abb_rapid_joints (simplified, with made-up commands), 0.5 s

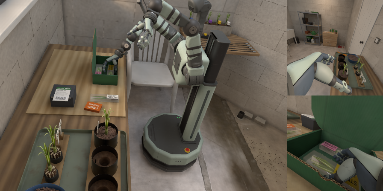R joints 126 20 47 101 22 7 4, 573 4 39, 0 53 -85, 100 1 1, 57, tips 13 4 104, 17 74 106, 3 73 105, -10 74 102. L joints 169 -6 1 61 82 -40 49, 469 381 461, 74 31 -60, 43 -90 6, 81, tips 13 10 103, 18 -89 104, 3 -89 105, -11 -90 102. Torso joints 546. Base. Camera 555 1327 903, -14 -77 -62, -99 7 13
T_ROB_R: MoveAbsJ [126.2,19.7,47.4,100.7,21.6,6.8,3.8], v10, fine, tool0;
T_ROB_R: g_MoveTo 57.3;
T_ROB_R: Set_thumb [12.7,3.6,104.1];
T_ROB_R: Set_index [17.2,73.7,105.8];
T_ROB_R: Set_middle [3.3,73.2,105.0];
T_ROB_R: Set_ring [-10.1,73.8,101.8];
T_ROB_L: MoveAbsJ [168.9,-5.8,1.4,61.5,81.8,-40.4,49.5], v10, fine, tool0;
T_ROB_L: g_MoveTo 80.6;
T_ROB_L: Set_thumb [12.6,10.3,103.3];
T_ROB_L: Set_index [17.8,-89.0,104.3];
T_ROB_L: Set_middle [3.3,-89.5,105.3];
T_ROB_L: Set_ring [-10.6,-90.1,102.1];
Set_torso [546.2];
Set_base [0.0,0.0,0.0];

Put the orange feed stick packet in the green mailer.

T_ROB_R: MoveAbsJ [135.4,21.2,49.1,101.0,26.3,1.1,6.5], v150, fine, tool0;
T_ROB_R: g_MoveTo 56.0;
T_ROB_R: Set_thumb [12.6,5.0,104.2];
T_ROB_R: Set_index [17.2,73.9,105.8];
T_ROB_R: Set_middle [3.3,73.3,105.7];
T_ROB_R: Set_ring [-10.1,74.0,101.8];
